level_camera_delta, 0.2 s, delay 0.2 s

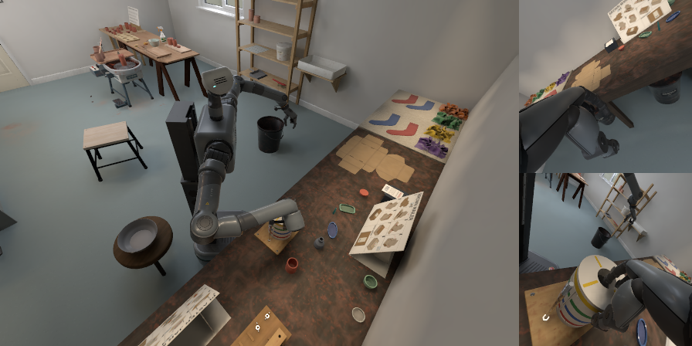R 165 944 576, 0 100 5, 14 -5 99, 33, tips 17 12 124, 27 79 125, 6 44 66, -13 42 58. L 276 952 1437, 3 100 -4, -91 5 42, 31, tips 16 -14 123, 26 -78 125, 6 -44 75, -13 -40 66. Base. Camera 1859, 3 72 69, 100 -4 0

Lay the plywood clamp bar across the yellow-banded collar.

R500494500500500500503t500498500i500503500m500500508r500499507 L500500500500500500499t500500500i500500500m500500500r500500500
